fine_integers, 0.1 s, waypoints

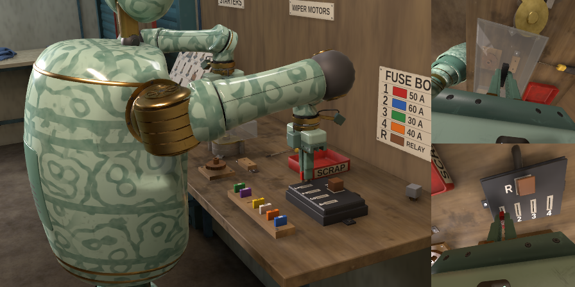R 487 2 925, 0 0 -100, 0 -100 0, 8. L 409 319 1019, 0 0 -100, 100 0 0, 11. Base. Camera -183 -1094 1444, 35 88 -32, 92 -38 -5
48713,160,92523,-31409,-37,-49,770,40908,31855,101878,-22189,-22171,-17,1121,0,0,0

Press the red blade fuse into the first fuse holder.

48815,212,91458,-31433,-71,83,0,40896,31888,101907,-22189,-22170,-19,0,6,-94,0
